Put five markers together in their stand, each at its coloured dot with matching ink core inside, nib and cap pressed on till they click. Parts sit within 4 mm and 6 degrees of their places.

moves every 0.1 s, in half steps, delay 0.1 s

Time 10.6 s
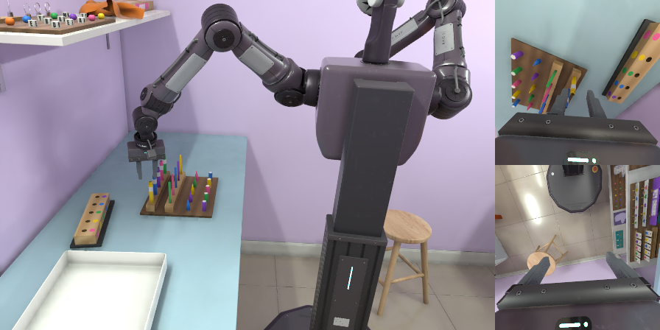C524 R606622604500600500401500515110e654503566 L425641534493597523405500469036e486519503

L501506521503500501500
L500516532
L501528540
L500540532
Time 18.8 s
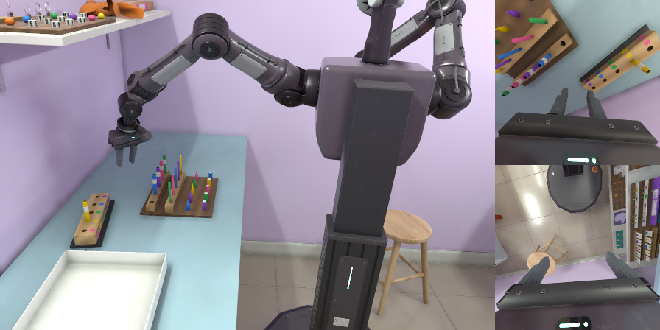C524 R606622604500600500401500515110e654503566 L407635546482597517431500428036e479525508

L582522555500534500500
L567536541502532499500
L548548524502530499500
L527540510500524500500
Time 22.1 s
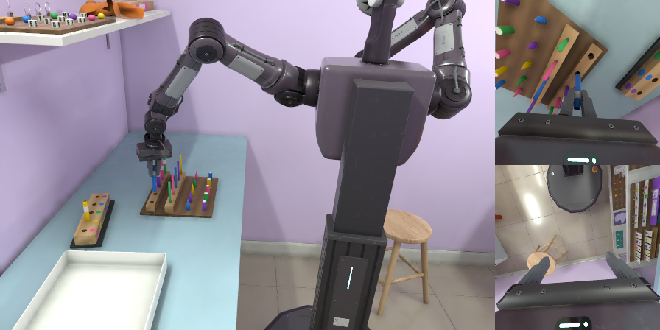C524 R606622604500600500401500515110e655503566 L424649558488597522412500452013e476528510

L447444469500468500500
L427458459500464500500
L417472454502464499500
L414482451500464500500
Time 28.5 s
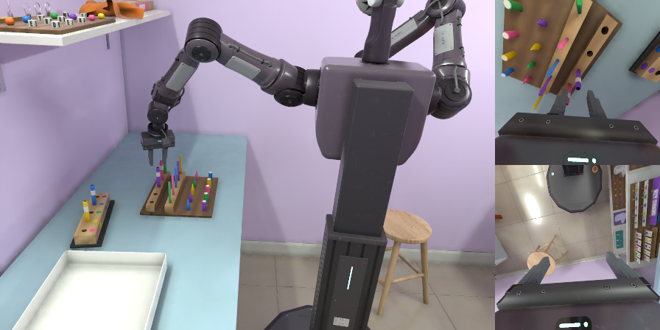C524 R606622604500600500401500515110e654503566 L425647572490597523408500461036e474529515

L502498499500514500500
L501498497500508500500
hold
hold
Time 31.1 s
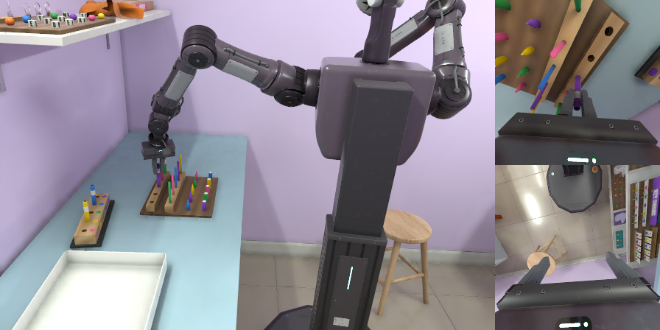C524 R606622604500600500401500515110e655503566 L425654572489597522409500458013e471533518

L470432481502472499500e517474488
L447444467501468497500
L424458456500464500500
L412470452500464500500
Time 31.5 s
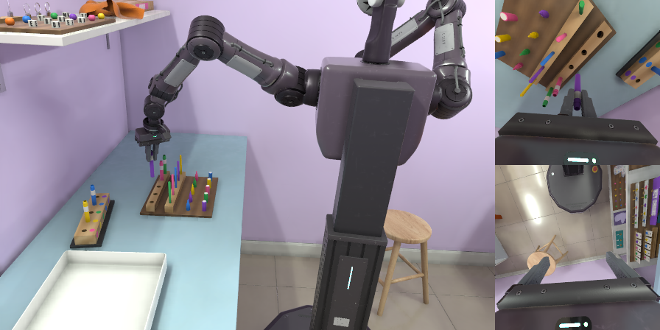C524 R606622604500600500401500515110e654503566 L418640568485597520420500439013e475527514

L411482450500464500500
L412490447500464500500
L411494448501464502500
L411502448501464502500
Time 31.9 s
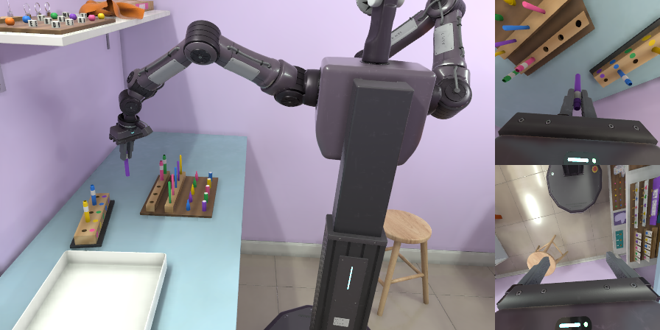C524 R606622604500600500401500515110e654503566 L398636557481597515441501420013e472531516

L416514451500464500500
L433530459498466501500
L452540472499468503500
L476534485501472502500
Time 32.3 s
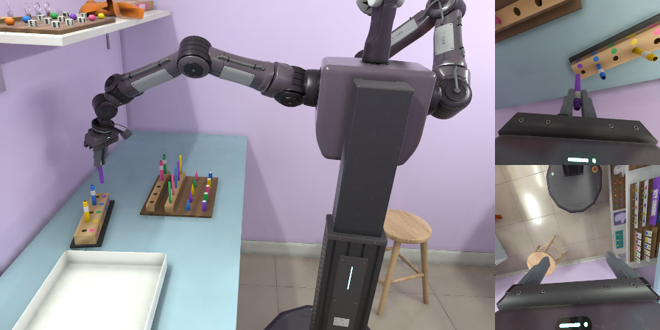C524 R606622604500600500401500515110e655503566 L380640547478597509465501406013e466543524

L494522494501476502500
L503510497498478501500
L504502499500478500500
L501500497500480500500
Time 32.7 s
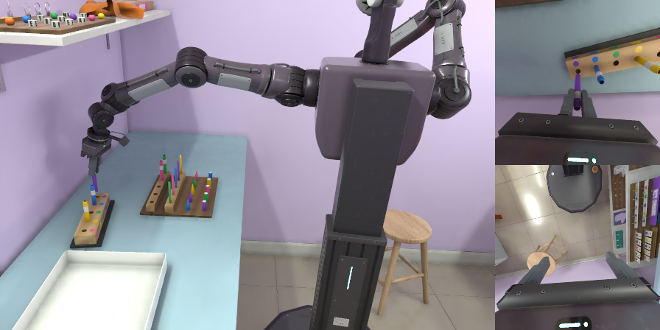C524 R606622604500600500401500515110e655503566 L376646545476597504484500401013e465549527

L503500497500482500500
L504500499500488500500
hold
hold
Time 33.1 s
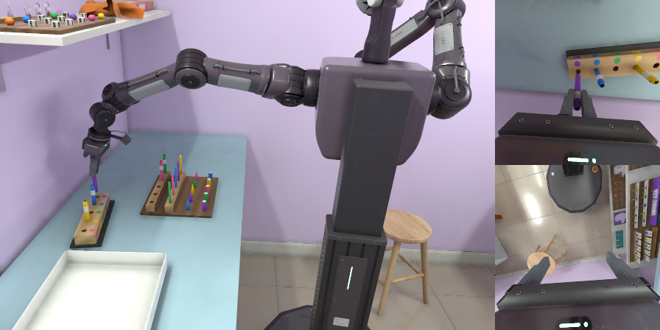C524 R606622604500600500401500515110e655503566 L376646545476597501497500400013e464550528

hold
L503506497
L503516497
L502518499
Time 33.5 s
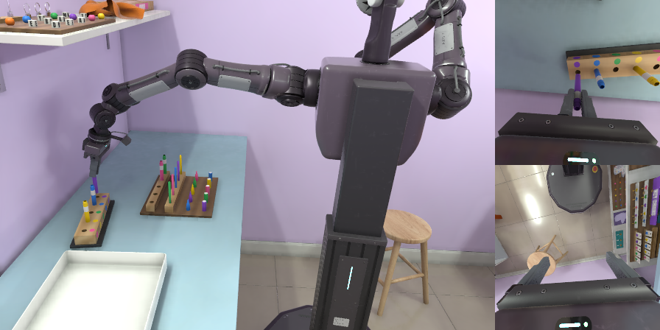C524 R606622604500600500401500515110e655503566 L376648545476597501498500400013e464551528

L502516499
L504518499
L504518499
L503510497
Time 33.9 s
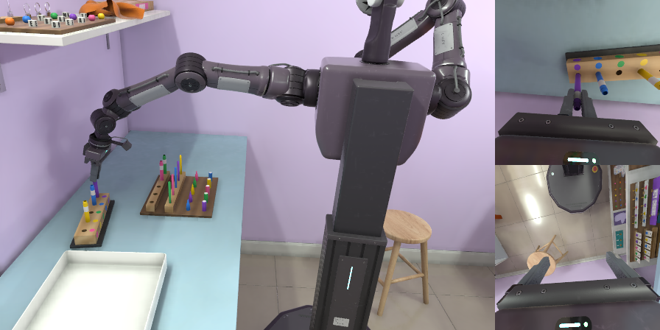C524 R606622604500600500401500515110e655503566 L376652545476597501497500400014e464553530

hold
hold
hold
L503508497
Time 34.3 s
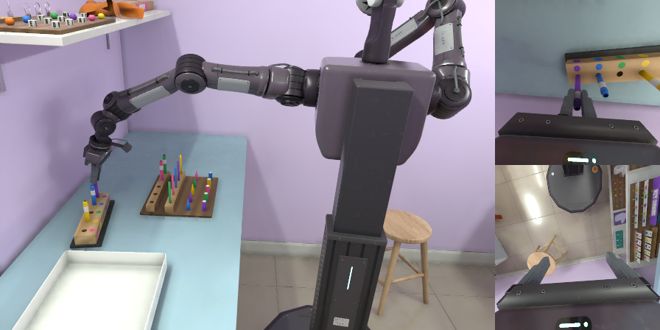C524 R606622604500600500401500515110e655503566 L376653545476597501497500400013e464554530

L503520497
L501524497
L502520499500500500510
L502512499500500500505
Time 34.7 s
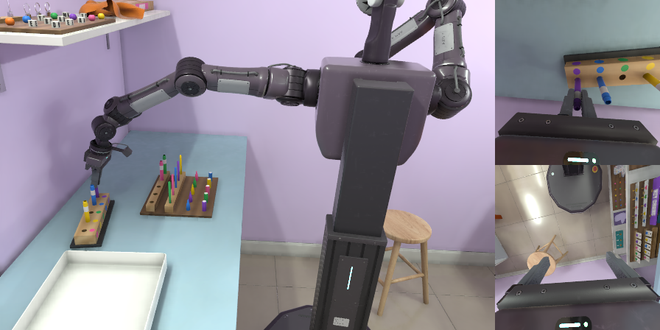C524 R606622604500600500401500515110e655503566 L376658545476597501497500400013e463557531

L503506497501500502511
hold
L503498497500500500500
hold
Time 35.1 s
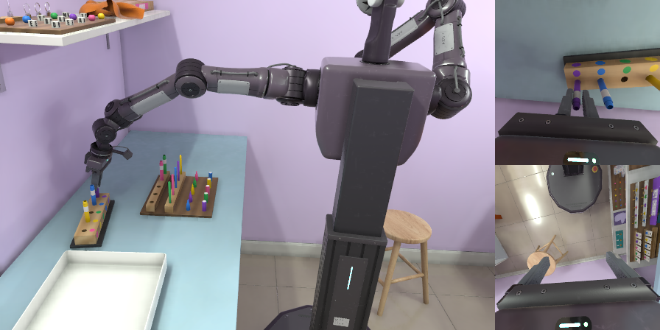C524 R606622604500600500401500515110e655503566 L376660545475597501497501400018e463558531

hold
hold
L503496497500500500512
L503486497500506500500
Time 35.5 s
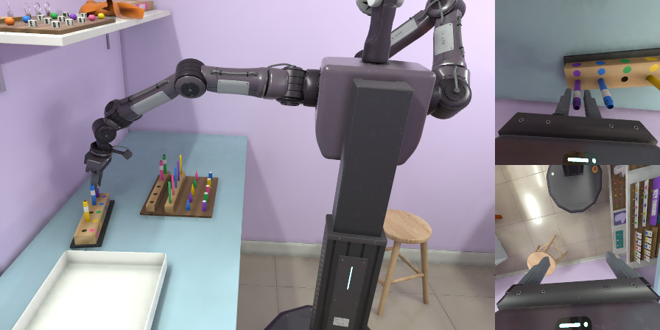C524 R606622604500600500401500515110e655503566 L376659545476597501497500400031e463558532

L503474497500514500500
L503456497500516500500
L506442500500516500500
L517436507500520500500
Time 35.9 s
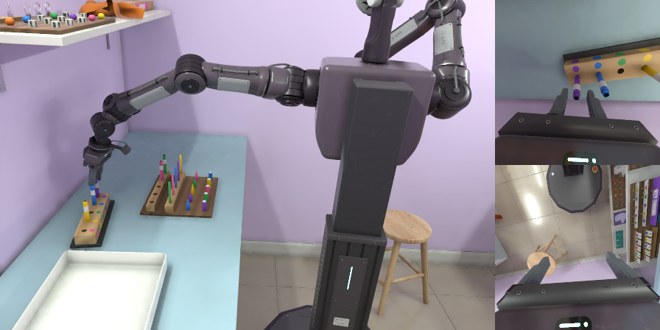C524 R606622604500600500401500515110e655503566 L376652545476597503487500401036e464554530

L530436519500524500500
L548446536500530500500
L566458551502534499500e519444476
L575472559502536499500
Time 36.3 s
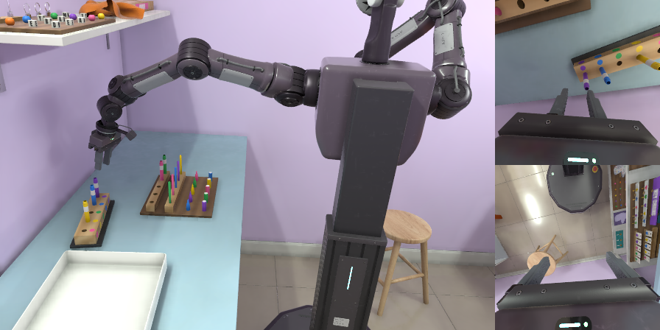C524 R606622604500600500401500515110e655503566 L384640552477597508467500406036e467542523

L578480562500536500500
L579488564500536500500
L578492562502536499500
L578498562502536499500
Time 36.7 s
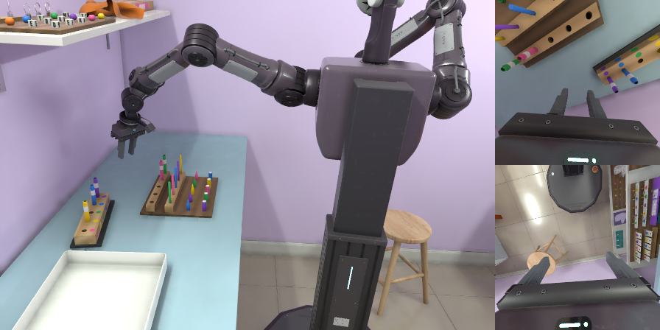C524 R606622604500600500401500515110e655503566 L401636566480597514442500418036e471532519

L578502560500536500500
L578510560500536500500
L572518558500534500500
L558530546500532500500
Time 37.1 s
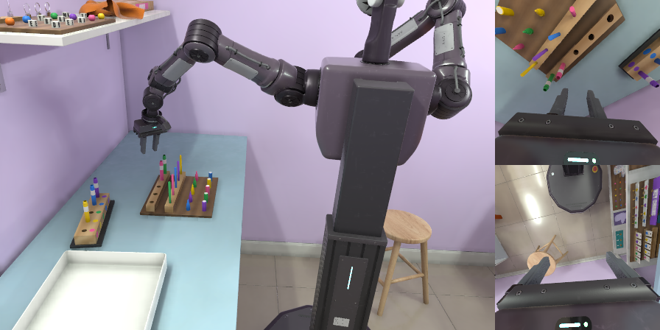C524 R606622604500600500401500515110e654503566 L418638580484597519422499437036e473530518

L543540532501530497500
L522534516501524497500
L507522502500518500500
L501510497501516502500
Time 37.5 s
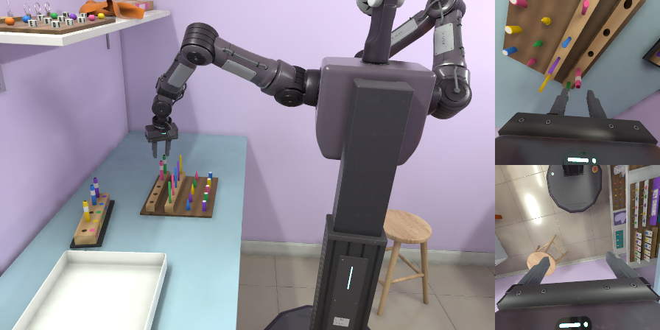C524 R606622604500600500401500515110e654503566 L425646587489597522411500455036e470532522

L503502497500516500500
L503498497500516500500
L502498499500514500500
L501500497500508500500
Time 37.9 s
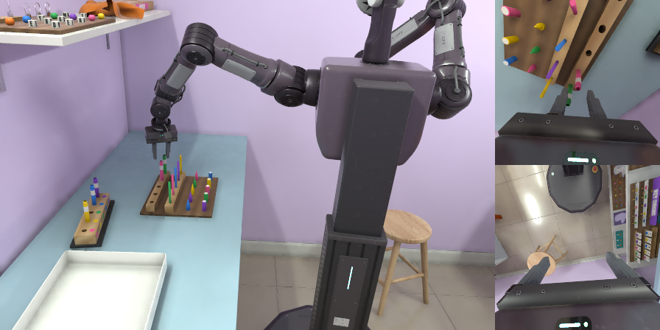C524 R606622604500600500401500515110e655503566 L426647587492597523406500466036e470532523

hold
L501498497
hold
L501498497
L501510497
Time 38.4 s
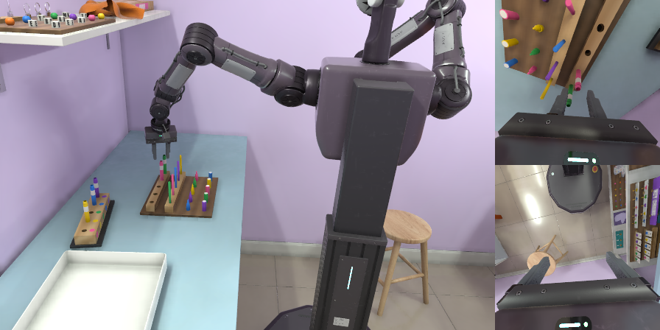C524 R606622604500600500401500515110e655503566 L426647587492597523405500469036e470532523

L501524497500500500488
L499540498
L501550497
L502540499
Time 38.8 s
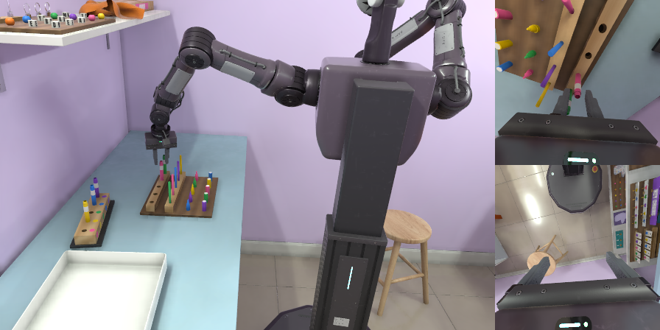C524 R606622604500600500401500515110e655503566 L425654587492597523405500469024e468535525

L502524499
L501510497
hold
hold
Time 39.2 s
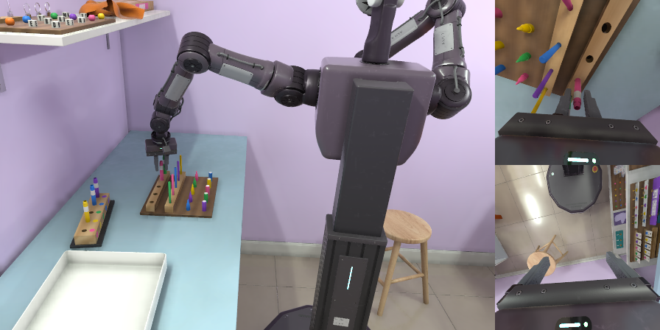C524 R606622604500600500401500515110e655503566 L425659587492597523405500469024e467539528

L503498497500500500485
hold
L501498497
hold
hold
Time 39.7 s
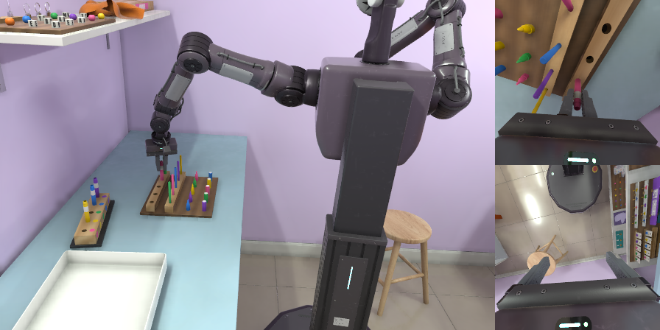C524 R606622604500600500401500515110e655503566 L425659587492597523405500469014e467539528

hold
L501496497503500501496
L501488497503500501504
L501474497500500500500
L502456499
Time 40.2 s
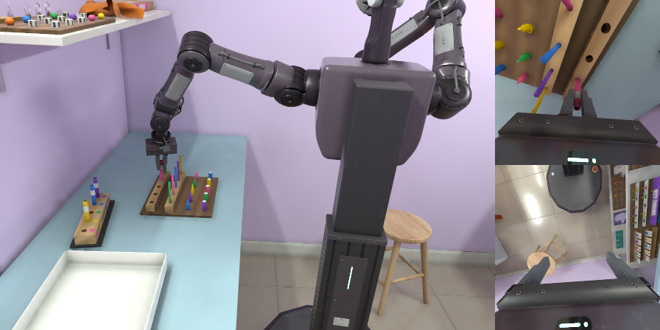C524 R606622604500600500401500515110e655503566 L425658587492597524405500469013e467538527

L502444495500498500500
L496436482500494500500
L488434466500488500500
L476444441500478500500
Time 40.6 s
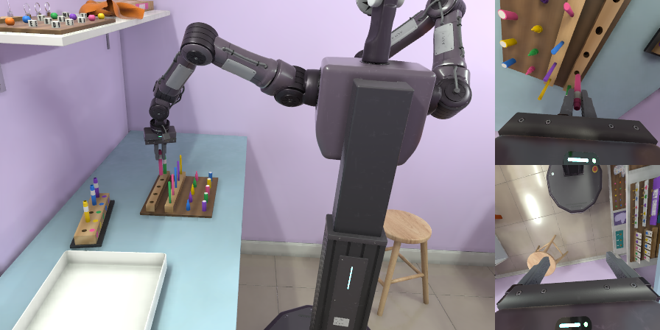C524 R606622604500600500401500515110e655503566 L424645585491597523406500465013e470532523

L467456421500472500500
L461466410502468499500
L460476406502464499500
L459482404500464500500
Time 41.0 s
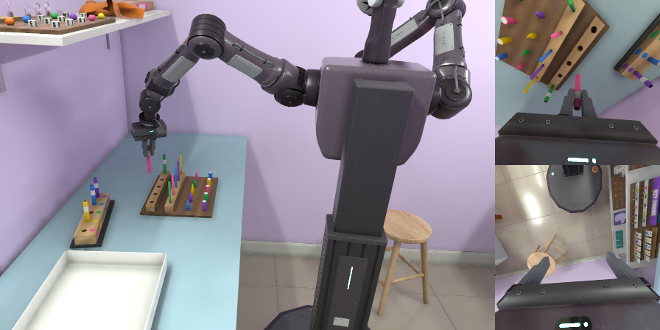C524 R606622604500600500401500515110e655503566 L417636567486597521416500445013e476526513

L459486404498464501500
L459488404500464500500
L458492402500464500500
L458494402500464500500
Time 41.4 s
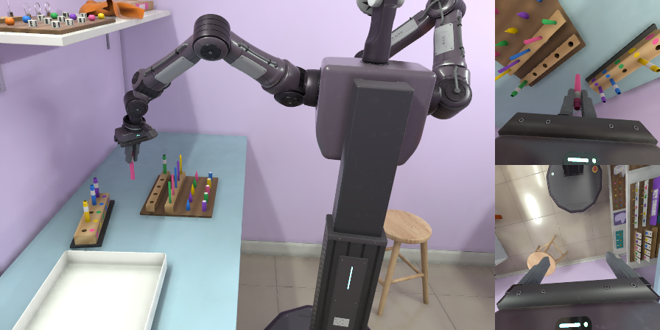C524 R606622604500600500401500515110e654503566 L407634546481597517435500424013e480526506

L460496402500464500500e501510489
L460498402500464500500
L459500404498466501500
L459504404498466501500
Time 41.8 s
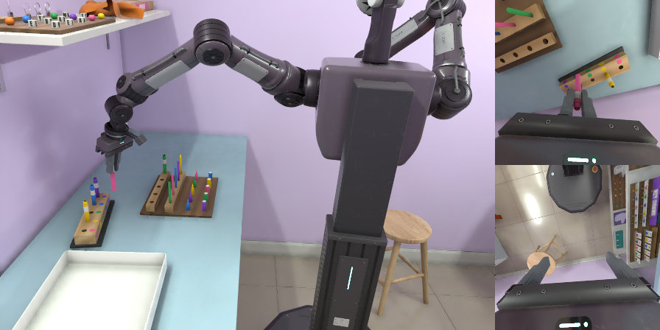C524 R606622604500600500401500515110e655503566 L398634524478597511459501409013e480528502

L460508406500464500500
L460516406500464500500
L463524411500466500500
L469536428499474503500
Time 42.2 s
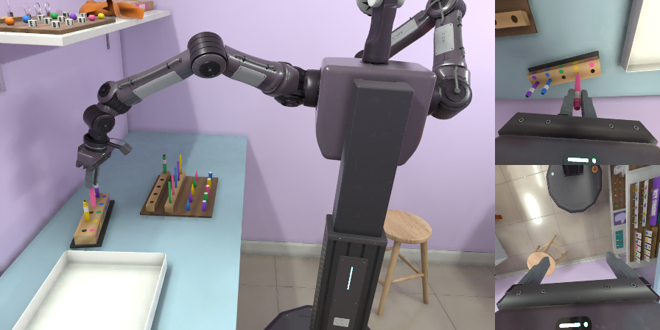C524 R606622604500600500401500515110e655503566 L389637503476597504485501401013e477536501

L479542450499482503500
L491534473500490500500
L499522490500496500500
L503512497
